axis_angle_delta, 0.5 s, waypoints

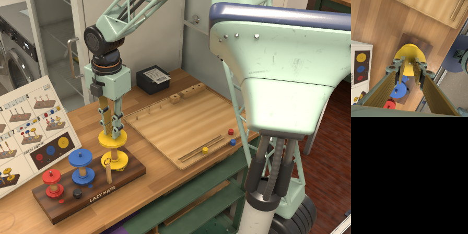R 627 126 192, 0 0 -100, -96 -27 0, 24. Base. Camera -236 603 1012, 59 -52 -62, -64 -77 4

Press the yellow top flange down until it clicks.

position: 0.0 0.0 -1.4; rotation: 0.38 0.86 0.33 0.1
